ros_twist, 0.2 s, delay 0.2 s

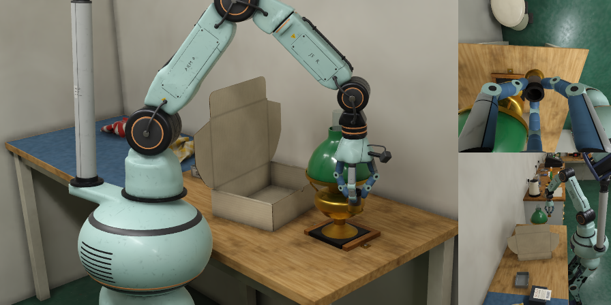R 244 -416 974, 1 -1 -100, -79 61 -1, 25, tips 0 -21 146, 18 10 146, -18 10 146. Base. Camera -1085 -1191 1592, 71 63 -31, 65 -76 -5

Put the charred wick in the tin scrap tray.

twist: {linear: {x: 0.038, y: 0.108, z: 0.205}, angular: {x: -0.02, y: -0.01, z: 0.35}}
gripper: {position: 0.010}
thumb: {thumb_x: 0.000, thumb_y: 0.000, thumb_z: 0.000}
index: {index_x: 0.000, index_y: 0.000, index_z: 0.000}
middle: {middle_x: 0.000, middle_y: 0.000, middle_z: 0.000}
cmd_vel: {linear: {x: 0.000, y: 0.000}, angular: {z: 0.00}}
